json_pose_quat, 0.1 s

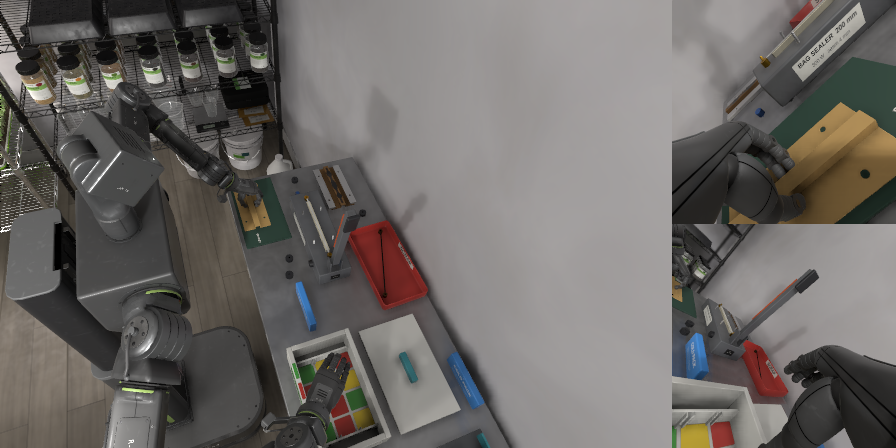R 365 -339 1042, 31 33 -89, 61 65 45, 81, tips 13 -11 103, 18 89 104, 3 89 105, -11 90 102, -24 88 86. L 344 336 870, 0 0 -100, -100 1 0, 24, tips 13 -21 104, 20 -58 105, 5 -58 106, -8 -34 55, -18 -33 50. Base. Camera 232 -575 1978, 26 54 -80, 93 -35 7
{"right": {"position": [0.365, -0.339, 1.042], "rotation": [0.085, 0.356, 0.906, 0.215], "gripper": 0.081, "thumb": [0.013, -0.011, 0.103], "index": [0.018, 0.089, 0.104], "middle": [0.003, 0.089, 0.105], "ring": [-0.011, 0.090, 0.102], "little": [-0.024, 0.088, 0.086]}, "left": {"position": [0.344, 0.336, 0.870], "rotation": [0.001, 0.704, -0.710, 0.001], "gripper": 0.024, "thumb": [0.013, -0.021, 0.104], "index": [0.020, -0.058, 0.105], "middle": [0.005, -0.058, 0.106], "ring": [-0.008, -0.034, 0.055], "little": [-0.018, -0.033, 0.050]}, "base": [0.000, 0.000, 0.000]}

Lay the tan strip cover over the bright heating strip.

{"right": {"thumb": [0.013, -0.010, 0.104], "little": [-0.023, 0.088, 0.086]}, "left": {"position": [0.343, 0.336, 0.869], "gripper": 0.016, "thumb": [0.013, -0.025, 0.105], "index": [0.020, -0.053, 0.105], "middle": [0.005, -0.052, 0.106], "little": [-0.017, -0.032, 0.050]}}
